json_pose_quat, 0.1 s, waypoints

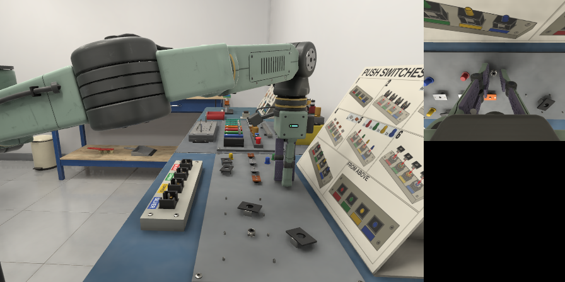R 813 -32 21, 0 0 -100, -27 -96 0, 21. Base. Camera 541 -551 246, 19 95 -25, 98 -20 0
{"arm": {"position": [0.813, -0.032, 0.021], "rotation": [0.000, -0.991, 0.135, 0.001], "gripper": 0.021}, "base": [0.000, 0.000, 0.000]}

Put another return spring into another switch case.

{"arm": {"gripper": 0.008}}
